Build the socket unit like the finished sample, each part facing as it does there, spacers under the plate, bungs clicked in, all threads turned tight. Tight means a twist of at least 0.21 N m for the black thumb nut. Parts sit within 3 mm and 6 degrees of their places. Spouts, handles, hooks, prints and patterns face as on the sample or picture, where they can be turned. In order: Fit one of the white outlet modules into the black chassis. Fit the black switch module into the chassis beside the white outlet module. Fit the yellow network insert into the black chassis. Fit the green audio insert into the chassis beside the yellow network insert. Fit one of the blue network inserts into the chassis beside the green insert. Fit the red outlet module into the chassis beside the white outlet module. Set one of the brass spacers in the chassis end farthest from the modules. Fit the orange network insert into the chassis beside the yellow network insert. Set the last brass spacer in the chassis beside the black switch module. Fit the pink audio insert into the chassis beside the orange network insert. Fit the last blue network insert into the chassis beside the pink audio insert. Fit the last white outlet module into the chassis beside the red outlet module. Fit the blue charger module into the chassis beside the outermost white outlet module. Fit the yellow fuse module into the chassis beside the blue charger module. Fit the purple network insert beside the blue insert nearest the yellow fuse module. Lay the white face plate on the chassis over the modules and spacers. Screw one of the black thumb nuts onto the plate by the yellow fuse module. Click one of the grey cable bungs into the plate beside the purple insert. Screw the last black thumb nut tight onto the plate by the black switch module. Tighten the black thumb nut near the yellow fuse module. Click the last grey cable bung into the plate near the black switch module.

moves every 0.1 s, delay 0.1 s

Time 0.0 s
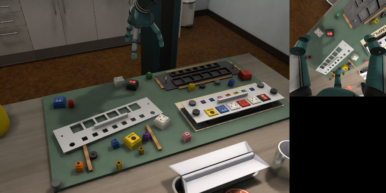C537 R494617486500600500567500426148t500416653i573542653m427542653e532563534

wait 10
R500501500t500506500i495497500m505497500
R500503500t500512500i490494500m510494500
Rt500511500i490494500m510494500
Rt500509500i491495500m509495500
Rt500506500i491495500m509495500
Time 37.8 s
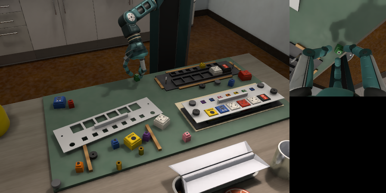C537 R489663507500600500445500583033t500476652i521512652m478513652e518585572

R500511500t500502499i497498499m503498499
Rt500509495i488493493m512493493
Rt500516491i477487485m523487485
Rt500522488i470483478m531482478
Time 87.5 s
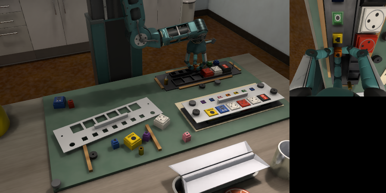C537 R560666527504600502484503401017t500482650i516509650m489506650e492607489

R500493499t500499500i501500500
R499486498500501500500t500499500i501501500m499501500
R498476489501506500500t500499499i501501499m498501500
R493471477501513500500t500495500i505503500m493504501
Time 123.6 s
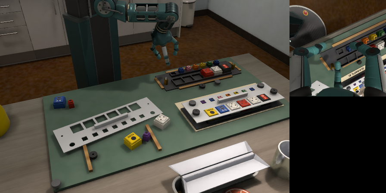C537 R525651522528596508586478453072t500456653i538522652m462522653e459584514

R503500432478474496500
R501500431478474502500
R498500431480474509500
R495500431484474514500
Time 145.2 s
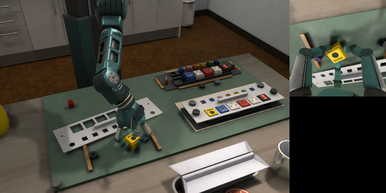C537 R486667406500600500405500530044t500468652i522513650m471517652e472570465

R500501500t500511497m514492495
Ri493496497m515491494
Rt500512496i492496497m516490494
R500500500t500513495i491495496m517490493
R500496500t500514495i490494496m518489493
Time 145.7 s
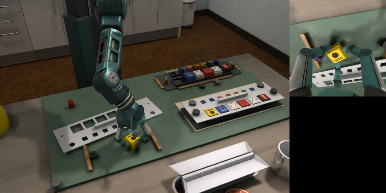C537 R486667406500600500405500530043t500469652i521512650m471517652e472570464

R501489501500498500500t500515495i489494495m519488492
R503476505500491500500t500516495m520488492
R505467510499483500500t500517494i488493494m521487491
R508473517497472500500i487492494m522486491
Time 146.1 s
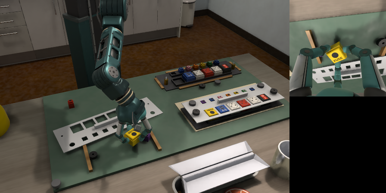C537 R487660407500600500402500522042t500469652i521512650m471517652e472573469

R510486522495464500500t500518493i486492493m523486490
R512495524495460501500t500519493i485491493m524485489
R512499523496459502500t500520492i484491492m525484488
R513500523496458502500t500521491i483491491m526484487
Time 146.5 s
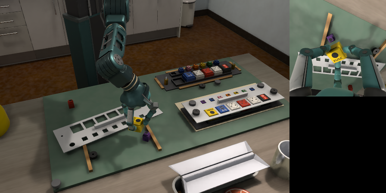C537 R491654415501600493404499473042t500469652i520512650m471517652e474578477

R513500523495458502500t500522491i483490491m527483487
R512500524494459502500i482490490m528482486
R512500523494460503500t500523490i481489489m529482485
R512500524493460504500t500524490i480489489m530481484
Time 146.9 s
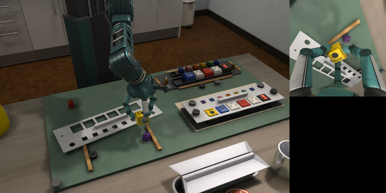C537 R496655424503599486435492424041t500469652i520511650m471517652e477580482

R512500523492460504500t500525489i479488488m531480483
R512500523492460505500t500526489i478488488m532480483
R512500523491460505500t500526488i478487487m532479482
R512500524491460506500t500527487i477487486m533479480
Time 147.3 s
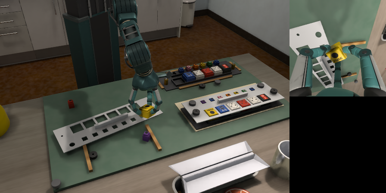C537 R501654434507597478487479403041t500469652i520511650m471517652e480583491

R511501524492460507500m533478480
R512500523494460508500m533478480
R512500522495460508500i477487486m533478480
R512500522497460509500m533478480
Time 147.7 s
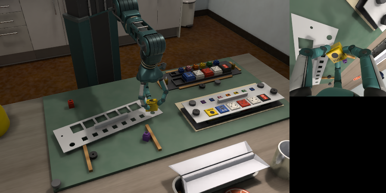C537 R506654443512596473543471415041t500470652i520511650m471517652e480585502

R512500523499460509500m533478480
R513500523500460510500m533478480
R512500523501460510500m533478480
R512500522502460509500m533478480
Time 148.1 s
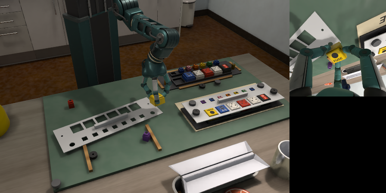C537 R511655452513597479586478453041t500470652i520511650m471517652e479585508

R512500522502460509500m533478480
R513500522502460508500m533478480
R513500522501460507500m533477480
R512500522501459506500m533477480
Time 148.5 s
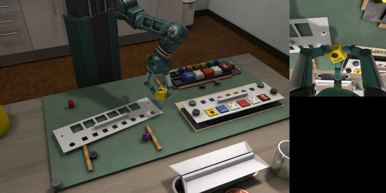C537 R516655462510599488599491507041t500470652i520511650m471517652e478585510

R512500523501459506500m533477480
R512499523501459506500m533477480
R512500523501459505500i477487487m533477480
R512500523501458504500i477487487m533477480
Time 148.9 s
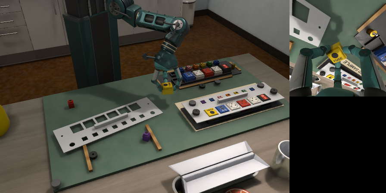C537 R521654471506600494580499561041t500470652i520511650m471517652e474585513

R512500523501459503500i477487487m533477480
R513500523501459503500m533477480
R512500523501459502500i477488487m533477480
R512500523501458501500m533477480
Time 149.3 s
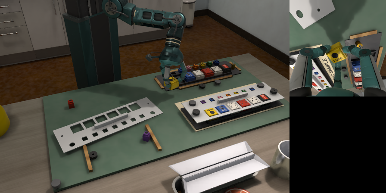C537 R526655481503600498532501595041t500470652i519511650m471517652e468585515

R511500523500458501500i477488487m533476480
R512500523500459501500i477488487m533476479
R512500523500459501500i477488487m533476479
R512500523500459500500t499527487i478488487m533476479
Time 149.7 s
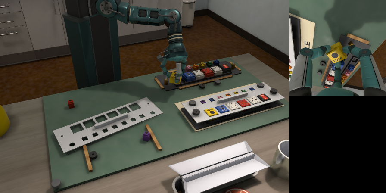C537 R531655490502600499474501597041t500470652i519511650m471516652e462585515

R512500522500459500500i478488487m533476479
R510505519501465500500m533476479
R507510515501474500500m533476479
R504516508500485500500m533476479
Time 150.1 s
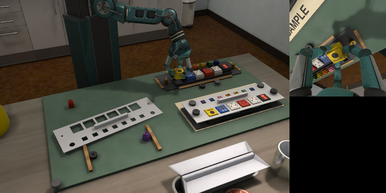C537 R536656498501600500429501570041t500470652i519511650m471517652e459584514

R502517503i478488488m533476479
R500512500i478488488m533476479
Ri478488488m533476479
Ri478488488m533476479
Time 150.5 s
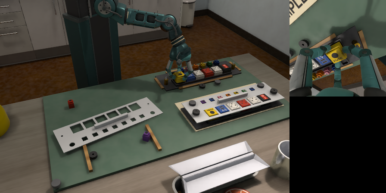C537 R537661500501600500423501564041t500470652i520511650m471516652e460584514

Rt499527488i478488488m533476479
Rt499527488i478488488m533476479
Ri478489488m533475479
Rt499527487i479489488m533475478
Rt499527487i479489488m533475478
Rt499527488i479489489m533475479
R500501500501500499500t499527488i479489489m532476480
R500503500502500497500t499527488i479489489m532476480
